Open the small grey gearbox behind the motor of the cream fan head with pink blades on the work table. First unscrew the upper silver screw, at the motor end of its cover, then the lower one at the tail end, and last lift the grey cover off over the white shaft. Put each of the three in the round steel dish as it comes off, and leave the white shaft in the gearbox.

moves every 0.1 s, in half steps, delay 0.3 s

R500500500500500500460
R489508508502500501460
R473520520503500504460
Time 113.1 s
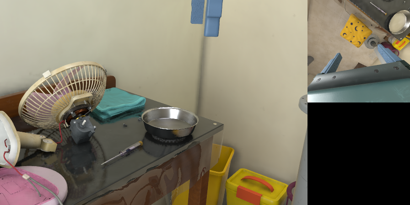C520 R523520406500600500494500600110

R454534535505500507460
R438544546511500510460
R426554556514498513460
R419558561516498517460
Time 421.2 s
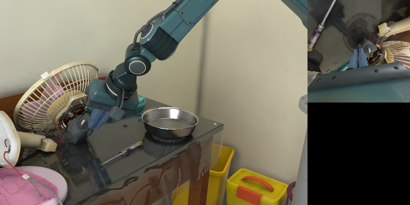C520 R470589461454582534418476448005

R500502500545418466500
R500502500538432472500
R500502500519464485500
hold
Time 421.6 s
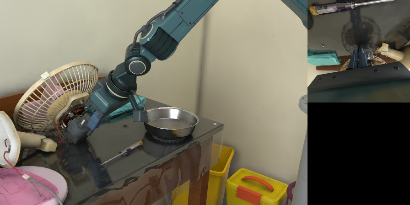C520 R470589461454582534461516409005

hold
R500502500500502500510
R500502500500502500505
hold
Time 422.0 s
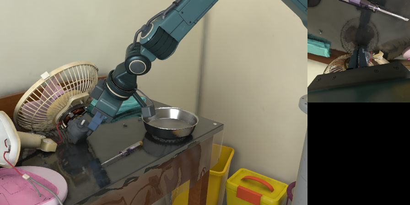C520 R470589461454582534478526406005

hold
hold
hold
R500500500499504502500
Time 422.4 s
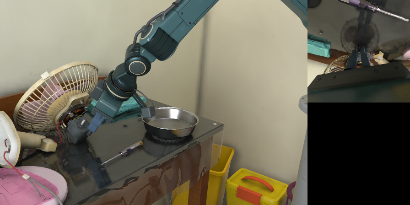C520 R470590461454582534477526406010

R500500500485528513500
R500500500465560525500
R500498500456578532500
R500498500455582534500
R500500500455580534500
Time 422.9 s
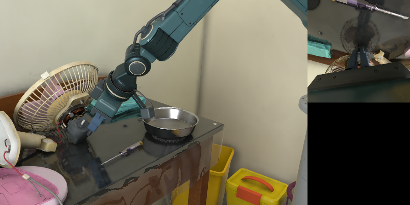C520 R470590461454582534456513411010

R500502500455580534500
R500500500455582534500
R500500500455582534500
R500500500455582534500
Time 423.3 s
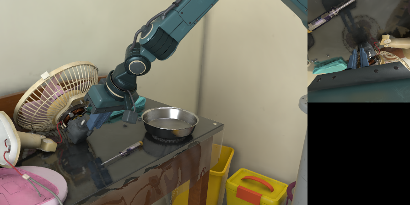C520 R470590461454582534416473452010

R500500500455580534500
R500500500455580534500
R500500500455582534500
R500500500455582534500
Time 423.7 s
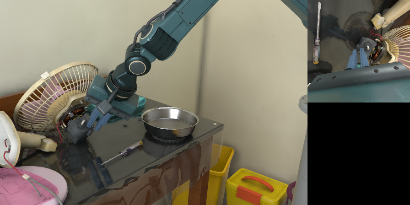C520 R470590461454582534414449509010

R500500500455582534500
R500500500455580534500
R500500500455580534500
R500500500455582534500
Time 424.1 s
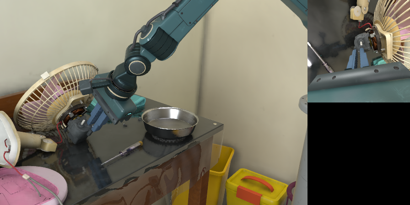C520 R470590461454582534452445568010

R500500500455582534500
R500500500455582534500
R500500500455582534500
R500500500455580534500
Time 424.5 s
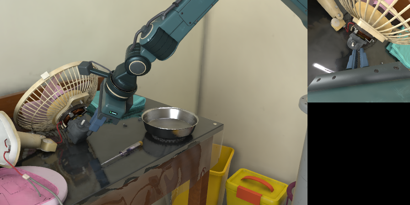C520 R470589461454582534512468594010

R500500500454582535500
R500500500454582535500
R500500500455580534500
R500500500455580534500
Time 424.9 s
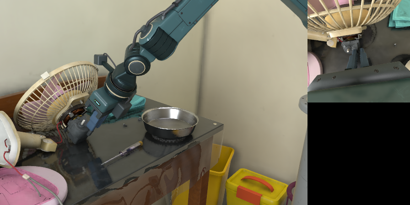C520 R470590461454582534567506574010

R500500500455580534500
R500500500455582534500
R500500500455582534500
R500500500455580534500
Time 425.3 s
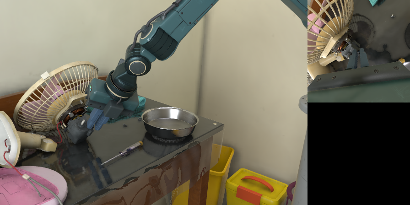C520 R470590461454582534589542518010

R500500500455580534490
R500500500455582534500
R500500500455582534500
R500500500465566527500
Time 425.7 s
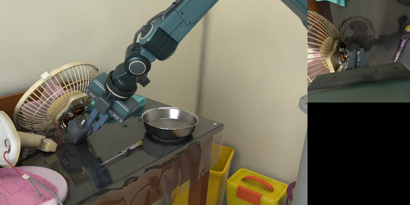C520 R470590461454582534567557453010

R500500500480536515500
R500500500503496499500
R500500500524456483500
R500500500539430470500
